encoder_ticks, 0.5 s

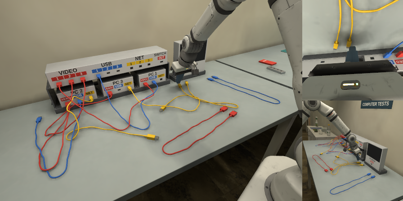R joints 23 32 103 5 22 -10, 640 -234 41, 39 -13 -91, 30 95 0, 0. Torso joints 404. Camera 141 381 412, 65 -55 -53, -67 -74 -5
2306,2407,3215,2110,2295,1933,0,404

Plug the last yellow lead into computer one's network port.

2272,2338,3289,1853,2275,2362,23,404
